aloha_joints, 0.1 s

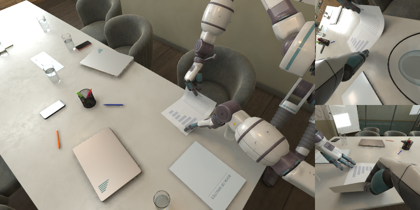R joints 70 132 -93 133 36 9 87, 300 -545 92, 12 45 -88, 92 -38 -6, 0, tips 21 50 154, 25 67 156, 9 56 78. L joints 105 -5 -92 99 54 -78 0, 509 -340 34, 38 30 -88, 10 93 36, 35, tips 72 -128 91, 37 -177 119, 6 -189 126. Torso joints 362. Camera 1015 -172 978, -44 -43 -78, -65 75 -5
[1.826, -0.092, -1.611, 1.736, 0.939, -1.358, 0.006, 0.29, 0.072, -0.128, 0.091, 0.037, -0.177, 0.119, 0.006, -0.189, 0.126, 1.229, 2.309, -1.629, 2.321, 0.621, 0.157, 1.522, 0.00, 0.021, 0.050, 0.154, 0.025, 0.067, 0.156, 0.009, 0.056, 0.078, 0.362]

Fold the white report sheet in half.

[1.827, -0.100, -1.617, 1.726, 0.944, -1.367, 0.003, 0.29, 0.072, -0.128, 0.091, 0.038, -0.177, 0.120, 0.008, -0.189, 0.127, 1.035, 2.294, -1.464, 2.298, 0.602, 0.166, 1.662, 0.00, 0.022, 0.063, 0.150, 0.027, 0.053, 0.151, 0.009, 0.056, 0.078, 0.363]
